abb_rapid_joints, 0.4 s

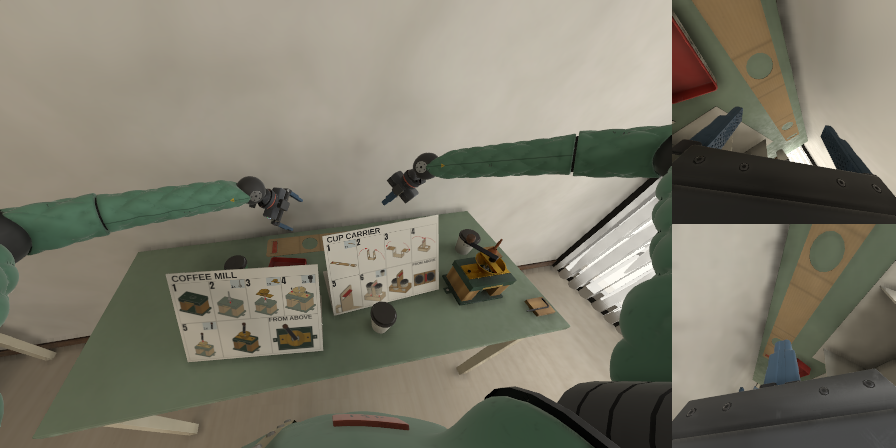R joints 101 57 -124 101 -70 37 82, 811 -311 235, 23 47 -85, -73 -49 -47, 0. L joints 79 42 -97 103 -99 39 117, 813 53 214, 26 -55 -79, 75 -40 53, 110. Torso joints 837. Base. Camera 147 -14 799, 70 -10 -70, -14 -99 0
T_ROB_R: MoveAbsJ [101.5,57.3,-123.9,101.0,-69.6,36.5,81.7], vmax, fine, tool0;
T_ROB_R: g_MoveTo 0.0;
T_ROB_L: MoveAbsJ [79.1,42.4,-97.5,102.6,-99.5,39.3,116.7], vmax, fine, tool0;
T_ROB_L: g_MoveTo 110.0;
Set_torso [836.9];
Set_base [0.0,0.0,0.0];

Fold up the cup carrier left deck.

T_ROB_R: MoveAbsJ [97.4,52.8,-123.5,96.2,-64.1,38.4,89.4], vmax, fine, tool0;
T_ROB_R: g_MoveTo 0.8;
T_ROB_L: MoveAbsJ [77.9,37.8,-99.2,96.1,-95.9,44.9,128.2], vmax, fine, tool0;
Set_base [0.0,0.1,0.0];
